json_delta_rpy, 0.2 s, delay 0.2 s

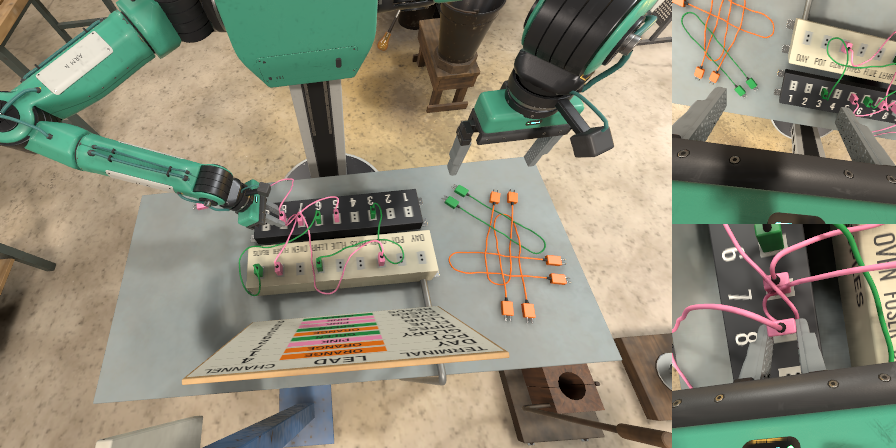R 417 -130 82, 1 50 -87, 100 -2 0, 24. L 544 277 416, 0 0 -100, 0 -100 0, 110. Camera 818 36 818, -44 -2 -90, 9 99 -7

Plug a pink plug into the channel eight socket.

{"right": {"position": {"x": 0.0, "y": -0.1, "z": 0.0}, "grip": 0.00}, "left": {"position": {"x": 0.1, "y": -0.1, "z": 0.0}}}
